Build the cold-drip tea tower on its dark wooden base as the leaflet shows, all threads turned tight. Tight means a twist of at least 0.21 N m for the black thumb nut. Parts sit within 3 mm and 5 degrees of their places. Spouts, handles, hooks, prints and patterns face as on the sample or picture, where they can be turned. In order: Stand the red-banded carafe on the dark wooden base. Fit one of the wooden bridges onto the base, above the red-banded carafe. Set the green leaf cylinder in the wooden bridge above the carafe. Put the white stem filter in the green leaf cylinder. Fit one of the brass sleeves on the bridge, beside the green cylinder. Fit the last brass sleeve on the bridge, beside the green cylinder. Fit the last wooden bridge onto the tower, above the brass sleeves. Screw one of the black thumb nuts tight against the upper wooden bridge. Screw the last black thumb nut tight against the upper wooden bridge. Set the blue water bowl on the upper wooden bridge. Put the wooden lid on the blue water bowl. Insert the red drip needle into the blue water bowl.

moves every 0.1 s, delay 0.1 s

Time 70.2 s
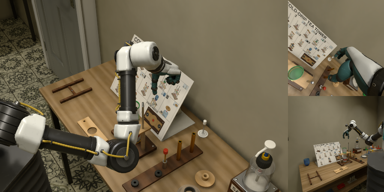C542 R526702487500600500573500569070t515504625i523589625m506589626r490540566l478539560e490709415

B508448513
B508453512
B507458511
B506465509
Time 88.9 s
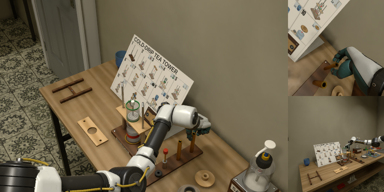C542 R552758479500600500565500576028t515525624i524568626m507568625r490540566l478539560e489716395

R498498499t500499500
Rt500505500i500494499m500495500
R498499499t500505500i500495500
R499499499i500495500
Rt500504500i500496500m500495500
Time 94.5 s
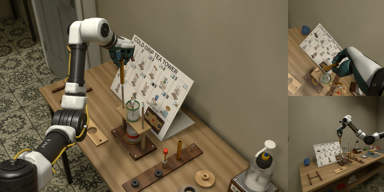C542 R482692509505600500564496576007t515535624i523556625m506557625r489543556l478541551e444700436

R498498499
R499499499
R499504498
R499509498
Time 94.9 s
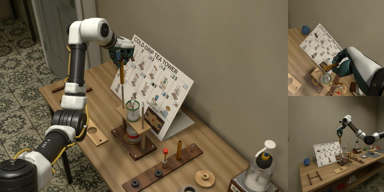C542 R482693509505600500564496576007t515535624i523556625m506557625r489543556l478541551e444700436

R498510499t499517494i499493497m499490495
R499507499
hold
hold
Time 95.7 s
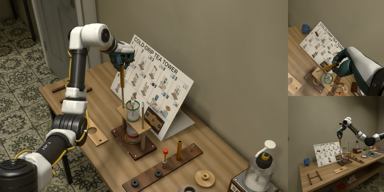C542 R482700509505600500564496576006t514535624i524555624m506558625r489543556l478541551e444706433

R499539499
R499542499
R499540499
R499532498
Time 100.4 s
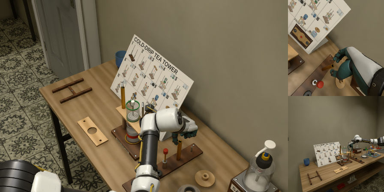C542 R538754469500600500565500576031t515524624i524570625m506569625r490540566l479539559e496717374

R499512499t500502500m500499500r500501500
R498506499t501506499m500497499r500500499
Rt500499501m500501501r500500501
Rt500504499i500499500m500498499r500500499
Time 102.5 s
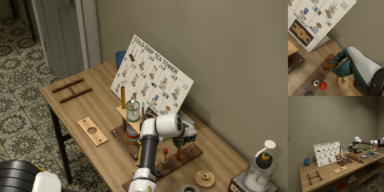C542 R538756469500600500565500576007t516534624i524556626m506556625r490540562l479539555e496717373

R500462500t501516495i498493497m500491496r500500497l500500498
R502455501500499500500t501518493i498492497m500490495l500501498
R505449503500498500500i498491497r500501497
R509445505499497500500t500518493
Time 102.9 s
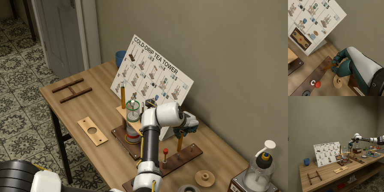C542 R539738469500600500564500577007t516534624i524556625m507556625r490540558l479540553e501709375

R513446507499496500500l500501499
R515448507500495500500r499501499
R515450506500495500500
R512461503500496500500
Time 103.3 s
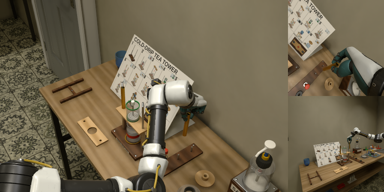C542 R544719472500600500559500581007t516534624i524556625m507556625r490541557l478541552e501702385

R508473501r500502499l500501499
R503486499500499499500
R500493499
hold
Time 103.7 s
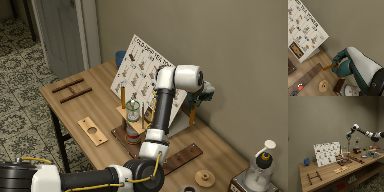C542 R548710473500600499557500582007t516534624i524556625m507556625r490543556l478542551e501700390

hold
hold
B502507497
B507519492
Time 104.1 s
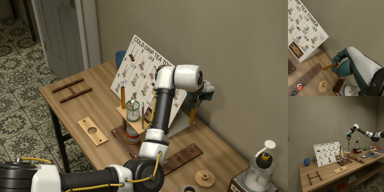C542 R548711473500600500557500582007t516534624i524556625m507556625r490543556l478542551e500700390

Rt499518494i498492497m498489494 B512532486
B516543482
B519553478
B522560476
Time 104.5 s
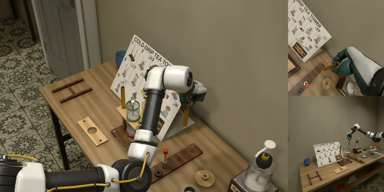C542 R534710471501600500562500579006t516535624i523556625m505556625r490543556l478542551e485700391

B523562475
B523560475
B521554477
B518548479
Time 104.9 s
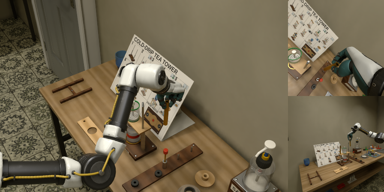C542 R520710472500600499566500575006t516535624i523556625m505556625r490543556l478542551e464700395

B513537484
B509524490
B504511495
hold
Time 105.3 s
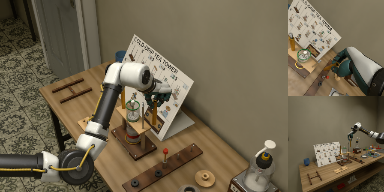C542 R512710472501600499569500572006t516535624i523556625m505556625r490543556l478542551e454700397

Rt499517494
hold
hold
hold
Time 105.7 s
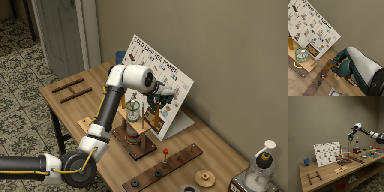C542 R514711471500600500569500572006t515535624i523556625m505556625r490543556l478542551e454700397

hold
hold
hold
Rt498517494
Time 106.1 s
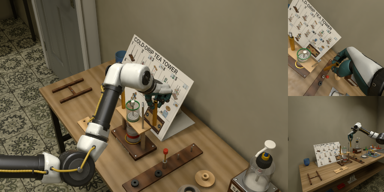C542 R513710472500600499569500572006t515535624i523556625m505556625r490543556l478542551e454700397

hold
hold
hold
hold
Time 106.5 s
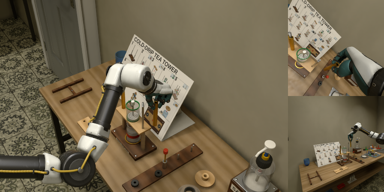C542 R513710472500600500569500572006t514534624i523555625m505556625r490543556l478542551e454700397

hold
R496487501
R494474503501499499500
R491459505501497498500
R488452506501497498500
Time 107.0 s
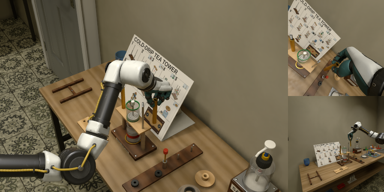C542 R512702473501600500568499574006t514534624i523555625m505556625r490543556l478542551e453698402

R484447509502497499500
R482450511502497499500
R482457512501498499500
R483469511500499499500
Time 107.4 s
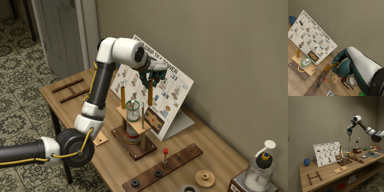C542 R506685477503600503565496576006t514534624i523555625m505556625r490543556l478542551e450691416

R487489508500499499500
R491509504m501488494
R496519501
R498518499
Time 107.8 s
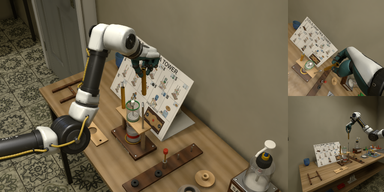C542 R502684480504600502564496577007t514534624i523555625m507556625r490543556l478542551e449693417

R498510499
hold
hold
hold
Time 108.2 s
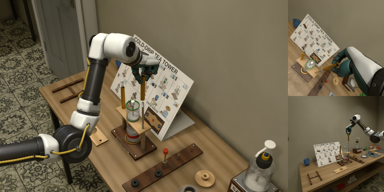C542 R502687480504600503564496577007t514534624i523555625m507556625r490543556l478542551e449695415

hold
hold
hold
R499499500499500499500
R498501500
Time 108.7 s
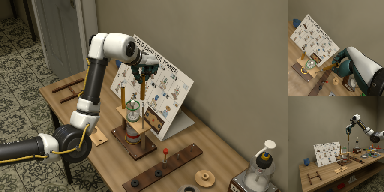C542 R502687480504600503564496577007t514534624i523555625m507556625r490543556l478542551e449695416

R498503501498500499500t501518493i499493497
R498505500
R498505500499500499500
R499505499
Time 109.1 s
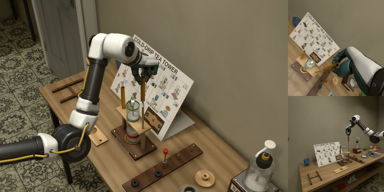C542 R502690481505600500564497577007t514534624i524554625m507556625r490543556l478542551e448697416

R499504499i498495498m498488493
R498504499
R498501499
hold
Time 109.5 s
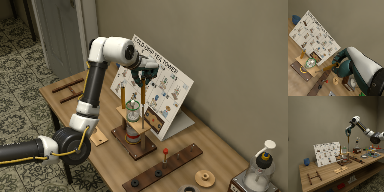C542 R502692481506600500564496577007t514534624i523555625m506556625r490543556l478542551e448698414

hold
R498504499
R498509499
R499510499
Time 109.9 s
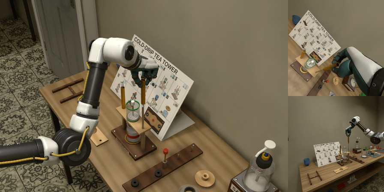C542 R502694481505600500564497577007t514534624i523555625m506556625r490543556l478542551e448699413

R499506499
R498503499
hold
hold
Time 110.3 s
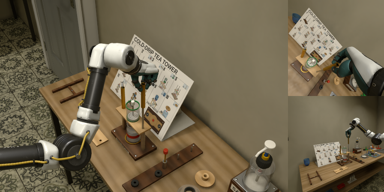C542 R502697481505600500564496577007t514534624i523555625m506556625r490543556l478542551e449701411

R499497499
R499499499
R499509499
R498521499
R499532498
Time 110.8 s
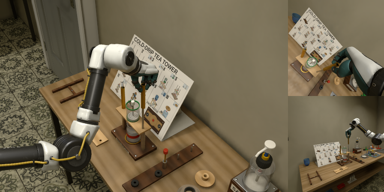C542 R502700481506600500564496577006t515534624i523555625m506556625r490543556l478542551e449703409

R499539499t502517494m500487493
R499542499
R498540499
R498531499
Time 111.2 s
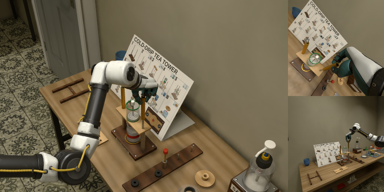C542 R502717480506600500564497577007t516533624i524556625m508556625r490543556l478542551e448709400

R498522499
R498511500
R498504500
hold
